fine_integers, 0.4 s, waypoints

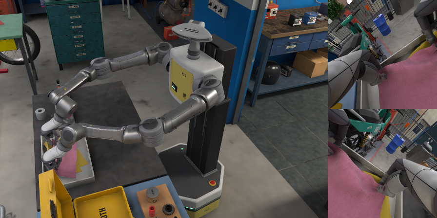R 842 -85 44, 0 -1 -100, 98 -19 0, 0, tips 17 39 134, 18 54 135, 7 48 68, -11 46 60. L 874 89 44, 1 0 -100, -98 19 -1, 0, tips 18 -48 133, 17 -64 135, 7 -48 68, -11 -47 60. Base. Camera 930 1114 1108, -42 -67 -61, -86 51 3
84180,-8474,4379,24165,20022,-61,0,1657,3868,13438,1816,5396,13521,721,4829,6793,-1084,4634,5987,87392,8874,4385,-20019,24157,-95,0,1828,-4821,13269,1702,-6369,13473,706,-4829,6778,-1095,-4688,6027,0,0,0

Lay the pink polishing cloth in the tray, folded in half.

84185,-8492,4372,24170,20020,-60,0,1852,6036,12635,2216,3425,12614,719,4822,6780,-1082,4620,6018,87043,8832,3932,-20020,24150,-98,0,1928,-6221,12670,1979,-4759,12859,699,-4814,6813,-1093,-4628,6016,3,2,-1
